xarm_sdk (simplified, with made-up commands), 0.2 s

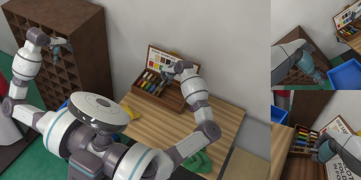R 839 45 147, 1 1 -100, 37 93 2, 26, tips 21 34 153, 30 81 154, 6 82 154. L 482 610 390, 0 0 -100, -100 0 0, 119, tips 21 14 152, 30 -130 154, 6 -130 154. Base. Camera -326 -428 1524, 54 34 -77, 52 -85 -1
right.set_servo_cartesian([839.1, 45.2, 146.9, 179.1, 0.4, 158.0])
right.set_gripper_position(189)
right.move_thumb(21.1, 34.5, 153.1)
right.move_index(29.6, 80.9, 154.4)
right.move_middle(6.0, 81.6, 154.1)
left.set_servo_cartesian([481.6, 610.5, 390.5, -179.9, -0.2, -90.0])
left.set_gripper_position(850)
left.move_thumb(21.4, 13.5, 151.9)
left.move_index(29.9, -129.6, 153.6)
left.move_middle(5.8, -130.1, 154.5)
base.move(0.0, 0.0, 0.0)

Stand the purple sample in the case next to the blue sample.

right.set_servo_cartesian([824.4, 24.5, 155.6, 179.3, -0.1, 148.5])
right.set_gripper_position(255)
right.move_thumb(21.3, 29.5, 153.1)
right.move_index(29.6, 86.1, 154.4)
right.move_middle(6.1, 86.0, 154.1)
left.set_servo_cartesian([481.0, 609.5, 391.4, -179.9, 0.0, -90.0])
base.move(0.0, -0.1, 0.0)
